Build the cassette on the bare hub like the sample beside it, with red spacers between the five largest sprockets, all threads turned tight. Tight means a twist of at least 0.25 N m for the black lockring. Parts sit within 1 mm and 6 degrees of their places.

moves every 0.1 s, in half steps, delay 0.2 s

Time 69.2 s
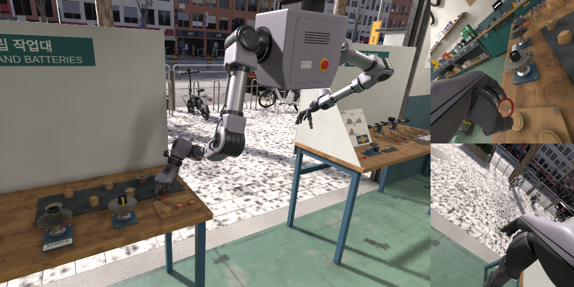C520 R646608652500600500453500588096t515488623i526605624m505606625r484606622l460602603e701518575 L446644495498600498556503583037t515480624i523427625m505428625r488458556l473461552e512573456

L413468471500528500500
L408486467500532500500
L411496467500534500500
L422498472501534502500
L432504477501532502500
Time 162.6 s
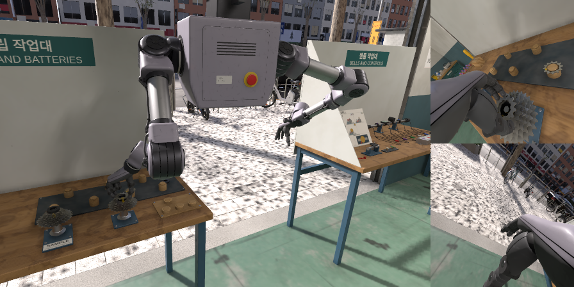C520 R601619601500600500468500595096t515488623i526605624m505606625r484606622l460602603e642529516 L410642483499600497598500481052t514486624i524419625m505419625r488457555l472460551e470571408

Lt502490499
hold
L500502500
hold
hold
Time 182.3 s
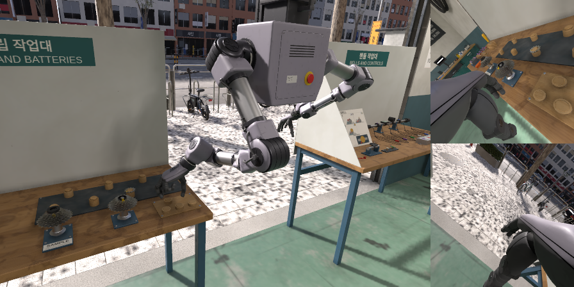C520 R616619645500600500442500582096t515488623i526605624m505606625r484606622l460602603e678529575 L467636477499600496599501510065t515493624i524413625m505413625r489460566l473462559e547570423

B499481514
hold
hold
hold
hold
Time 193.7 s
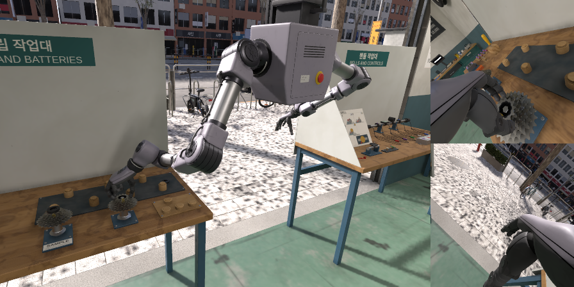C520 R616619652500600500439500579096t515488623i526605624m505606625r484606622l460602603e682529585 L410642483498600499599502513053t515488624i523420626m505419626r488457556l472460551e494576431

Lr500502507l500502507
Lr500501505
L500496500m500501500r500500504
L502490499r500500502l500500501
L502488499t500496500i500503500m500504500l500500501
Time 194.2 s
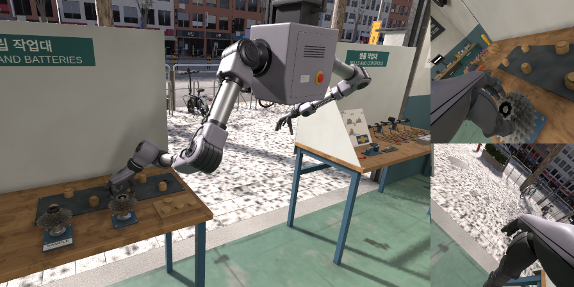C520 R616619652500600500439500579096t515488623i526605624m505606625r484606622l460602603e682529585 L410642483498600499599502513054t515488624i524419626m505418626r489460565l473463559e494575430

L502492499t500493500i499507500m500507500
Lt500490500i499510500m500506500
L500500500t500496500i500505500m500506500
Lt500496500i500504500m500505500
Lt499500500m500501500
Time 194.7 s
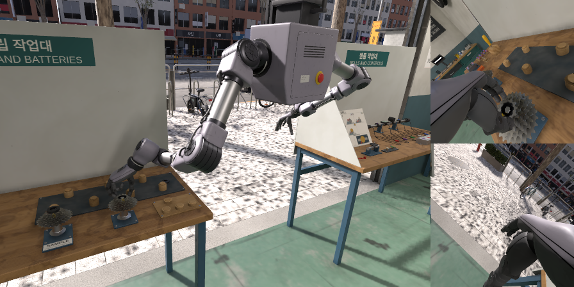C520 R616619652500600500439500579096t515488623i526605624m505606625r484606622l460602603e682529585 L410640483498600499599502513038t516480625i523428626m505426626r489460566l473463559e494574429

L500504500t500495499i500505499m500502499r500500499l500500499
L500506500t500498500i500501500m500501500r500500501l500500501
L500506500t500497500i500502500m500503500r500500501l500499500
L500504500t500494499i500503500m500504499r500500498l500500498
L500504500500502500500t499500500i500499500m500501500r500501500l500500499
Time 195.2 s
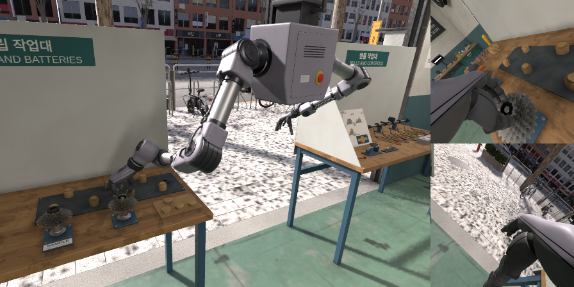C520 R616619652500600500439500579096t515488623i526605624m505606625r484606622l460602603e682529585 L410641483498600499599503513031t515477624i522431625m505429625r489460566l473462560e494575430

L502504499500508500500t500501500i500498500m500499500r500500501l500500501
L502504499i500497500r500500501
L502504499500496500500i500497500l500500501
L501504502500488500500
L501502502500486500500
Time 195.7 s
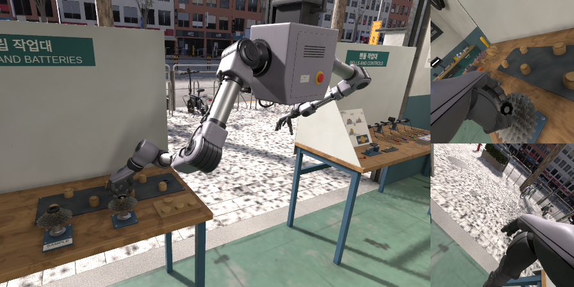C520 R616619652500600500439500579096t515488623i526605624m505606625r484606622l460602603e682529585 L410641483497600499599503511031t515476624i523429625m505430625r489460566l473462560e494575429

Li500501500
L502504499500504500500m500499501
L502502499500508500500
Lt500501501
hold
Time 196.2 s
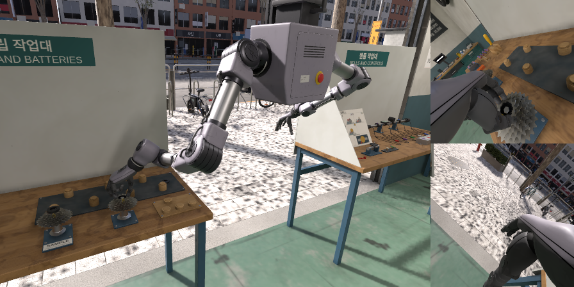C520 R616619652500600500439500579096t515488623i526605624m505606625r484606622l460602603e682529585 L410641483497600499599503514031t515476624i523429625m505430625r489460566l473462560e494575430

hold
Lt500502500
L501494502500502500500t500505500i500497501m500495501
L503478508500504500500t500510499i501494500m500491500
L508472526500512500500t500511500i501491500m500490500
L518480553499524498500t500507500
L527492574500534497500t500502500m500497500
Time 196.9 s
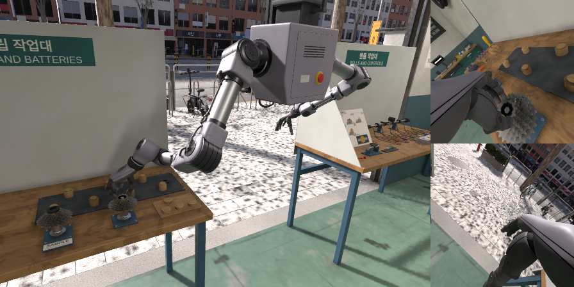C520 R616619652500600500439500579096t515488623i526605624m505606625r484606622l460602603e682529585 L411638484497600499599503511043t515483624i523426625m505424626r489460566l473462560e493574429

L529498580502538499500
L529498582500538500500
L531500586500536500500
L532500590500536497500
L535500598500536497500
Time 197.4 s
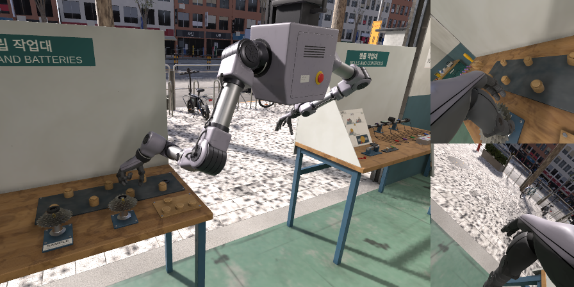C520 R616619652500600500439500579096t515488623i526605624m505606625r484606622l460602603e682529585 L418636504498600500598502480052t515487624i523420625m505419626r489460566l473462560e500583440

L535500602500534500500
L539502604500534500500
L538500603500534500500
L537500601500536497500
L536508600500534497500
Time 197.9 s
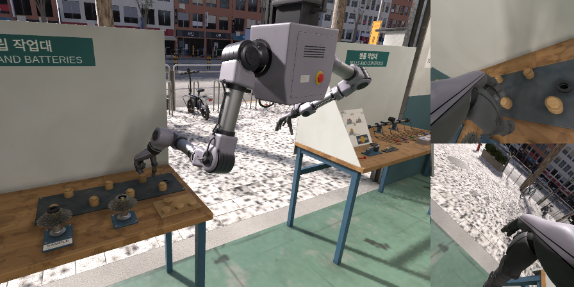C520 R616619652500600500439500579096t515488623i526605624m505606625r484606622l460602603e682529585 L428636530499600500586501450052t515487624i523420625m505419626r489460566l473462560e508591463

L535520598500534500500
L532542587500530500500
L527568574500524500500
L520578552500518500500
L513572532502510499500
